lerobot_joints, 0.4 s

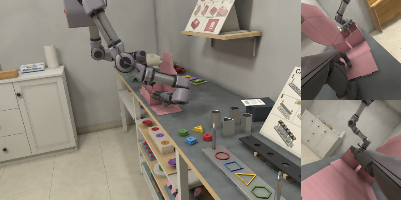R joints 15 10 54 72 -99 -118, 352 -163 798, -11 50 -86, -22 83 51, 29, tips 56 104 74, 30 144 97, 5 153 102, -20 145 98, -44 120 86. L joints -6 15 90 58 -73 -82, 360 240 801, 4 -11 -99, -30 95 -12, 27, tips 16 -17 108, 23 -75 110, 5 -44 74, -11 -40 66, -27 -38 59. Torso joints 598. Base. Camera 49 -1466 1318, 17 93 -33, 98 -21 -8
{"right_j1.pos": 15.0, "right_j2.pos": 9.8, "right_j3.pos": 53.7, "right_j4.pos": 72.2, "right_j5.pos": -99.3, "right_j6.pos": -118.2, "right_grip.pos": 31, "right_thumb_x.pos": 55.7, "right_thumb_y.pos": 104.0, "right_thumb_z.pos": 74.2, "right_index_x.pos": 30.3, "right_index_y.pos": 143.5, "right_index_z.pos": 96.6, "right_middle_x.pos": 5.0, "right_middle_y.pos": 153.3, "right_middle_z.pos": 102.1, "right_ring_x.pos": -20.1, "right_ring_y.pos": 144.9, "right_ring_z.pos": 97.6, "right_little_x.pos": -43.9, "right_little_y.pos": 120.4, "right_little_z.pos": 86.0, "left_j1.pos": -6.0, "left_j2.pos": 14.8, "left_j3.pos": 89.8, "left_j4.pos": 58.3, "left_j5.pos": -73.3, "left_j6.pos": -81.6, "left_grip.pos": 28, "left_thumb_x.pos": 16.2, "left_thumb_y.pos": -17.2, "left_thumb_z.pos": 107.9, "left_index_x.pos": 23.5, "left_index_y.pos": -75.0, "left_index_z.pos": 109.8, "left_middle_x.pos": 5.0, "left_middle_y.pos": -43.7, "left_middle_z.pos": 73.8, "left_ring_x.pos": -11.3, "left_ring_y.pos": -40.2, "left_ring_z.pos": 66.0, "left_little_x.pos": -27.1, "left_little_y.pos": -37.7, "left_little_z.pos": 59.3, "t1.pos": 598.4, "forward.pos": 0.0, "left.pos": 0.0, "turn_left.pos": 0.0}

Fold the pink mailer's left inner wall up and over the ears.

{"right_j1.pos": 14.5, "right_j2.pos": 9.7, "right_j3.pos": 54.3, "right_j4.pos": 71.3, "right_j5.pos": -98.8, "right_j6.pos": -118.0, "right_grip.pos": 28, "right_thumb_x.pos": 55.7, "right_thumb_y.pos": 104.0, "right_thumb_z.pos": 74.1, "right_index_x.pos": 29.2, "right_index_y.pos": 138.3, "right_index_z.pos": 102.5, "right_middle_x.pos": 5.0, "right_middle_y.pos": 153.4, "right_middle_z.pos": 102.0, "right_ring_x.pos": -20.1, "right_ring_y.pos": 145.3, "right_ring_z.pos": 96.8, "right_little_x.pos": -43.9, "right_little_y.pos": 119.2, "right_little_z.pos": 88.1, "left_j1.pos": -5.8, "left_j2.pos": 13.9, "left_j3.pos": 89.7, "left_j4.pos": 57.7, "left_j5.pos": -73.4, "left_j6.pos": -81.6, "left_grip.pos": 28, "left_thumb_x.pos": 15.1, "left_thumb_y.pos": -18.1, "left_thumb_z.pos": 108.1, "left_index_x.pos": 23.6, "left_index_y.pos": -75.1, "left_index_z.pos": 109.8, "left_middle_x.pos": 5.0, "left_middle_y.pos": -43.8, "left_middle_z.pos": 73.7, "left_ring_x.pos": -11.6, "left_ring_y.pos": -41.0, "left_ring_z.pos": 65.2, "left_little_x.pos": -27.4, "left_little_y.pos": -38.0, "left_little_z.pos": 59.6, "t1.pos": 597.8, "forward.pos": 0.0, "left.pos": -0.1, "turn_left.pos": 0.0}
